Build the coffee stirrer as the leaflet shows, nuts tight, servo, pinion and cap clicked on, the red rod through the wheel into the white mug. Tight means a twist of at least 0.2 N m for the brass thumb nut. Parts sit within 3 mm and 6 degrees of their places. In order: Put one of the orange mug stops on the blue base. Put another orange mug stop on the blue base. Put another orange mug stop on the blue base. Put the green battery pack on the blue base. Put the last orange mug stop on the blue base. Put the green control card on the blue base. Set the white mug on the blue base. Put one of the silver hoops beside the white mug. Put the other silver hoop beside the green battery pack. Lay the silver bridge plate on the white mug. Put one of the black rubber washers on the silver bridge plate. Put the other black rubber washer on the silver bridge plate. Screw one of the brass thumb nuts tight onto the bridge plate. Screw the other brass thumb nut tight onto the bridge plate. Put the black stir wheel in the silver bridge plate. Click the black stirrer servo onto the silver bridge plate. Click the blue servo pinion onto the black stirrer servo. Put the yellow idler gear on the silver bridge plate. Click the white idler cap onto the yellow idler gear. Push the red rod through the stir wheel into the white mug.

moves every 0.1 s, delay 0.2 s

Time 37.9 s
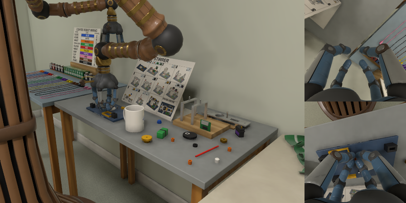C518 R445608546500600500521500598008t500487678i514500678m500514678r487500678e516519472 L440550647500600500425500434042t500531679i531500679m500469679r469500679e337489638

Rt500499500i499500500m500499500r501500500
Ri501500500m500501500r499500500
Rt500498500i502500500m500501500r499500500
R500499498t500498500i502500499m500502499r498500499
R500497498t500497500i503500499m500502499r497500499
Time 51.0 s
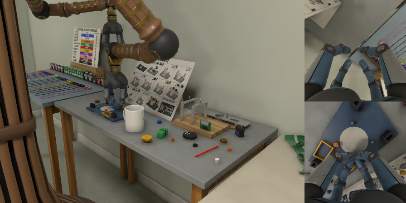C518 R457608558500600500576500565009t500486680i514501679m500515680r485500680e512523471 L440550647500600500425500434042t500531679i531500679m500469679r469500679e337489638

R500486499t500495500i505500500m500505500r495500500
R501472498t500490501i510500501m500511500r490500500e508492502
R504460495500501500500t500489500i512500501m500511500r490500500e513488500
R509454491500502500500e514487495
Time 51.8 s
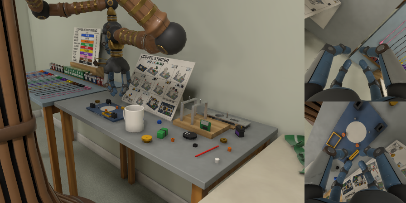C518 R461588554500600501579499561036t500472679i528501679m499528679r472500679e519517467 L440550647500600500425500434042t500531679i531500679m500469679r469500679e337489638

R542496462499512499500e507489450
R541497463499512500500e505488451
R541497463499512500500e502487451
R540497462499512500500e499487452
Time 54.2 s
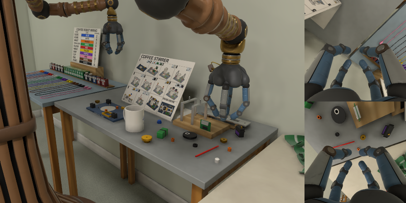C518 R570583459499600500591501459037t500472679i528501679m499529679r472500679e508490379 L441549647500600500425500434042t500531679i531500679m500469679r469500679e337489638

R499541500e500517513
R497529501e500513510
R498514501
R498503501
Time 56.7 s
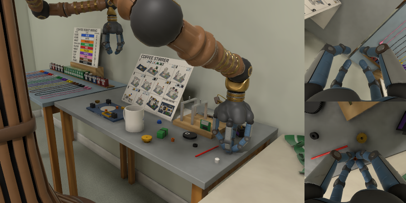C518 R575612456500600500589500455011t500485679i515500679m500516679r484500679e506503387 L440549647500600500425500434042t500531679i531500679m500469679r469500679e337489638

Rt500507495i490500493m500490493r510500493
Rt500511494i486501491m501487491r515500491
Rt500509495
Ri487500492
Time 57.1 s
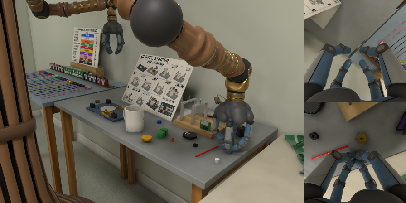C518 R575612456500600501589500455008t500487678i513500678m500514678r485500678e506503387 L441550647500600500425500434042t500531679i531500679m500469679r469500679e337489638

hold
hold
R499488499
R499473499e504487492
R496459502500499500500e506480489
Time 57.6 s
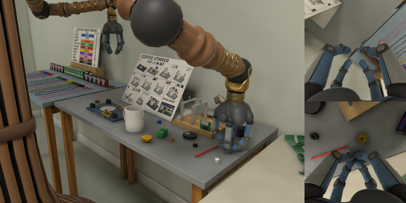C518 R575612456500600501589501455008t500487678i513500678m500514678r486500678e506503387 L441549647500600500425500434042t500531679i531500679m500469679r469500679e337489638

R490454507500497500500e505480489
R478461518500493500500e504485493
R467473529500489500500e505492499
R461485535500487501500e507498505
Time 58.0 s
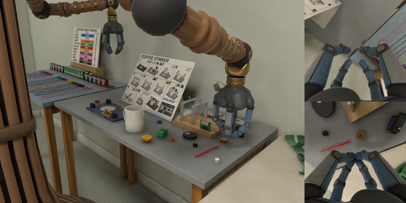C518 R573597457500600500590500457008t500487678i513500678m500514678r486500678e506496382 L441549647500600500425500434042t500531679i531500679m500469679r469500679e337489638

R459493536500486501500e508501509
R459497536500486501500e509504512
R458498536500486501500e511505515
R458497536500486500500e512506517
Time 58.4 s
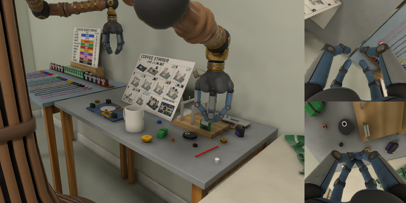C518 R557589471501600500597500475008t500487678i513500678m500514678r486500678e508494382 L441549647500600500425500434042t500531679i531500679m500469679r469500679e337489638

R459497536500486500500e513506520
R459498536500486501500e514507523
R459498536500486501500e515508526
R459498536500486500500e515509528
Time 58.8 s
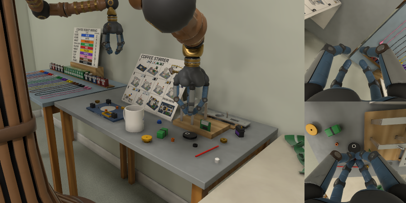C518 R539588487501600500600499496008t500487678i513500678m500514678r486500678e512496388 L441549647500600500425500434042t500531679i531500679m500469679r469500679e337489638

R458498536500486501500e515510531
R459498535501486501500e514510534
R459498535501486501500
R459497536500486500500
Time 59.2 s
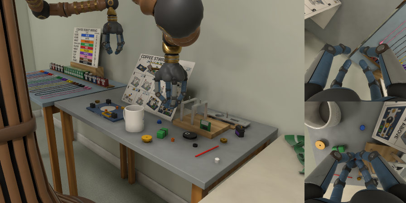C518 R520587503500600500598500518008t500487678i513500678m500514678r486500678e519500401 L441549647500600500425500434042t500531679i531500679m500469679r469500679e337489638

R460498535500486500500
R459498536501486501500e510511546
R459498535501486500500e509510549
R459498535500486500500e506511551
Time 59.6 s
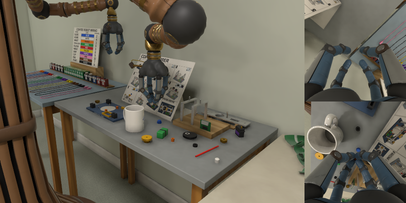C518 R502587519500600500592500539008t500487678i513500678m500514678r486500678e524505418 L441549647500600500425500434042t500531679i531500679m500469679r469500679e337489638

R459497535500486500500e502511553
R459498535501486500500e499509553
R459498535501486500500
R460498535501486500500
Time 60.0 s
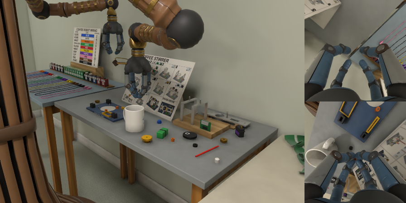C518 R484586535500600499581501558008t500487678i513500678m500514678r486500678e526509440 L441549647500600500425500434042t500531679i531500679m500469679r469500679e337489638

R460498535501486501500
R460498534501486500500e490503555
R459499534501486500500e488501555
R460505534501486500500e483502552
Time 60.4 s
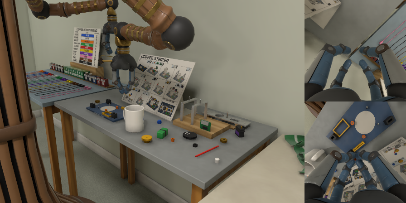C518 R466585551499600500567501574008t500487678i513500678m500514678r486500678e523513464 L440550647500600500425500434042t500531679i531500679m500469679r469500679e337489638

R463513532501487501500e480503545
R474527522501491501500e481506529
R486538512502495500500
R495536504t500509495i487499493m499488493r513500493
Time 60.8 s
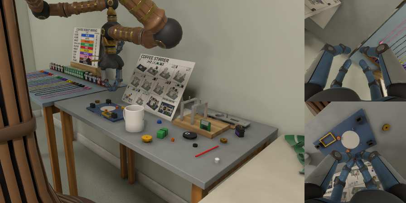C518 R448588567500600499549501587008t500487678i513500678m500514678r486500678e515514488 L440550647500600500425500434042t500531679i531500679m500469679r469500679e337489638

R500528499
R502515498501500501500
R500504498
R500500498501500500500
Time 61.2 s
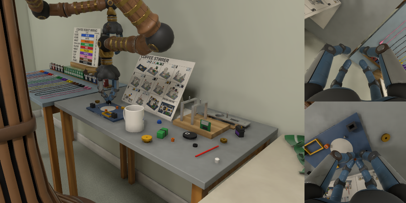C518 R444603570500600500545500589008t500487678i513500678m500514678r486500678e509519490 L440550647500600500425500434042t500531679i531500679m500469679r469500679e337489638

hold
hold
hold
hold
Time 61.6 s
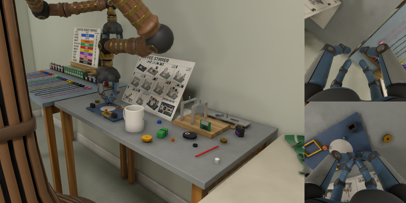C518 R444604570499600500545500589008t500487678i513500678m500514678r486500678e509519490 L440550647500600500425500434042t500531679i531500679m500469679r469500679e337489638

R501499498
R502500498
R501500498
hold
hold
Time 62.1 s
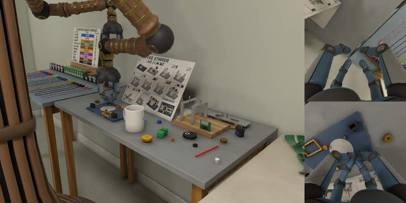C518 R444605570499600500545500589008t500487678i513500678m500514678r486500678e509519489 L440550647500600500425500434042t500531679i531500679m500469679r469500679e337489638

hold
R501501499499500499500
R501504499
R500505499
R500504499
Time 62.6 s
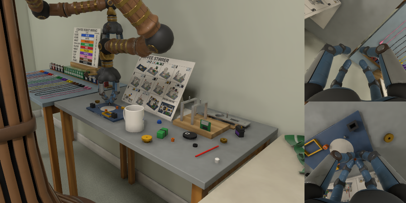C518 R445605570500600499545500589008t500487678i513500678m500514678r486500678e509519490 L440550647500600500425500434042t500531679i531500679m500469679r469500679e337489638

R500504499
R500504499m501488493e500499502
R500504498e500499502
R500505498e499500501
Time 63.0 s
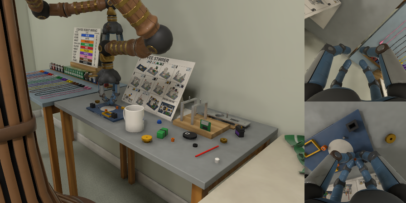C518 R445607570500600499545501589008t500487678i513500678m500514678r486500678e508520490 L440550647500600500425500434042t500531679i531500679m500469679r469500679e337489638

R500504499
hold
R500499498
hold
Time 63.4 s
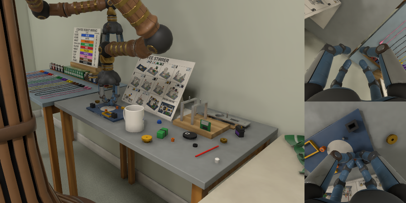C518 R445609570500600499545500589008t500487678i513500678m500514678r486500678e508520490 L440550647500600500425500434042t500531679i531500679m500469679r469500679e337489638

hold
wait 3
Rt500505497i493500496m500493496r507499496
R500499499t500501500i499500500m500499500r501500500
Rt500499500i501500500m500501500r499500500
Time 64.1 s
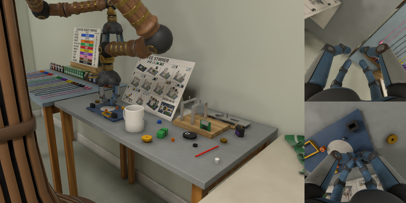C518 R445609570500600499545500589008t500487678i513500678m500514678r486500678e508520490 L440550647500600500425500434042t500531679i531500679m500469679r469500679e337489638

R500499499t500498500i501500500m500501500r499500500
Rt500498499i502500499m500502499r498500499
R500497499t500498499i503500499m500502499r498500499
R500486499t500492500i510500500m500508500r492500500
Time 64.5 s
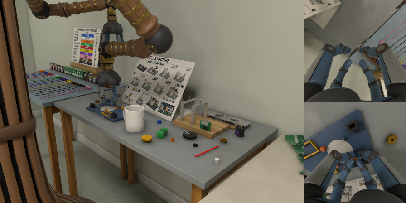C518 R445609570500600499545500589012t500485679i515500679m500516679r484500679e508520490 L440550647500600500425500434042t500531679i531500679m500469679r469500679e337489638

R500473498t500486501i514500501m500514501r487500501
R502461495t500483501i517500501m500518501r483500501
R506455490500502500500t500482501i518500501m500519501r481500501e515487497
R516462479500506500500t500484500i518500500m500517500r482500500e519488483
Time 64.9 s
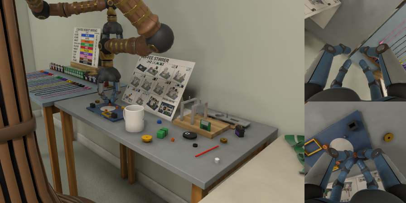C518 R445603570500600500545500589027t500477678i523500678m500523678r477500678e510518490 L440550647500600500425500434042t500531679i531500679m500469679r469500679e337489638

R526474467500509500500i512500500m500511500r488500500e521492466
R531485459499510500500t500495500
R533493457499511500500
R533497457499511500500e514495448
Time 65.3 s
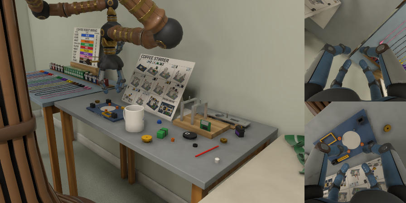C518 R452586562500600501552499585068t500456679i543500679m500544678r456500679e518514481 L440550647500600500425500434042t500531679i531500679m500469679r469500679e337489638

R533499456499511500500e513491447
R533499456499512500500e510490446
R533499457499512500500e507489446
R533499457499511500500e504487446
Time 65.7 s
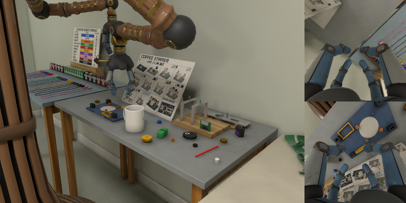C518 R466584543500600501566499576072t500454679i545500679m500546679r454500679e525511457 L440549647500600500425500434042t500531679i531500679m500469679r469500679e337489638

R534499456499511500500e501484446
R533499457499511500500e499483446
R533498457499511500500e496482448
R533498457499511500500e493481449
